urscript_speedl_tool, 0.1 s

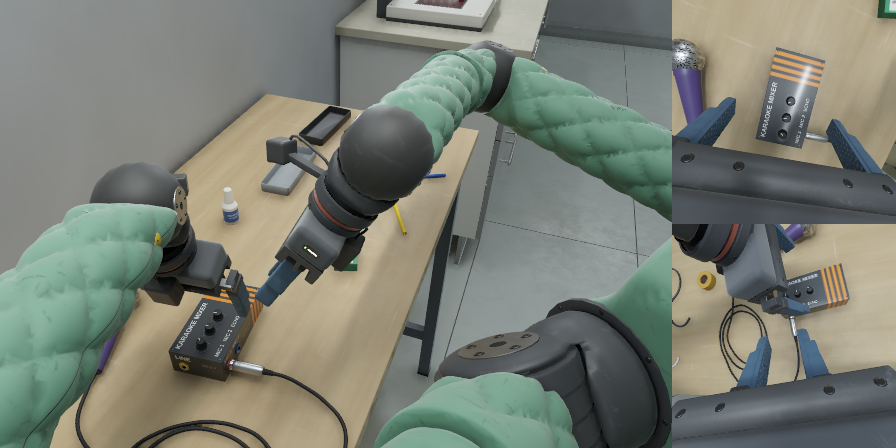R -70 431 449, -56 83 3, 24 13 96, 33. L -177 505 498, 6 94 34, 97 2 -23, 110. Camera 605, 0 61 79, 100 0 0

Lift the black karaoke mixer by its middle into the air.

speedl(in_tool([-0.004, -0.013, 0.018, -0.06, 0.08, 0.04]), a=5) # right
rq_move(179) # right
speedl(in_tool([-0.010, 0.020, 0.016, 0.00, 0.00, 0.00]), a=5) # left
rq_move(0) # left
